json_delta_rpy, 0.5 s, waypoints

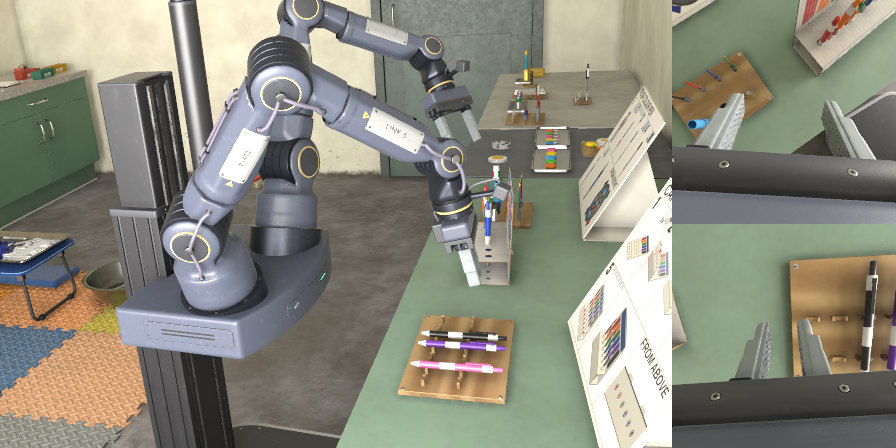R 518 -56 91, 23 6 -97, 11 -99 -4, 24. L 411 415 215, 43 -31 -85, -57 -82 0, 70. Base. Camera 733 -1239 640, -35 87 -34, 94 34 -8

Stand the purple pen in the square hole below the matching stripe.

{"right": {"position": {"x": 34.0, "y": -128.4, "z": -29.4}, "rotation": {"roll": -6.2, "pitch": 33.5, "yaw": -3.3}}, "left": {"position": {"x": 0.2, "y": -0.2, "z": -0.1}}}
